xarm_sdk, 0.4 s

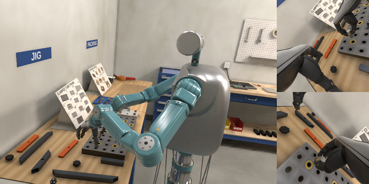R 498 112 115, 0 -1 -100, 98 18 0, 16, tips 16 30 124, 24 61 125, 6 62 125. L 462 301 168, 0 0 -100, -94 34 0, 96, tips 15 12 123, 21 -106 124, 4 -106 125. Base. Camera 11 1108 733, 25 -92 -30, -95 -29 10
right.set_servo_cartesian([498.4, 111.9, 115.3, 179.9, 0.4, 100.1])
right.set_gripper_position(142)
right.move_thumb(15.8, 30.3, 123.9)
right.move_index(23.9, 60.8, 125.3)
right.move_middle(6.2, 62.0, 124.9)
left.set_servo_cartesian([462.2, 301.0, 167.5, -179.9, 0.1, -109.9])
left.set_gripper_position(850)
left.move_thumb(15.2, 12.0, 123.1)
left.move_index(21.2, -105.6, 124.2)
left.move_middle(4.1, -106.2, 125.3)
base.move(0.0, 0.0, 0.0)

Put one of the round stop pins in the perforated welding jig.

right.set_servo_cartesian([498.9, 113.6, 81.9, 179.9, 0.0, 100.2])
right.set_gripper_position(11)
right.move_thumb(16.5, 41.0, 121.1)
right.move_index(22.9, 55.5, 123.8)
right.move_middle(6.0, 56.3, 122.7)
left.set_servo_cartesian([462.1, 300.5, 167.6, -179.9, 0.1, -109.9])
base.move(0.0, -0.2, 0.0)
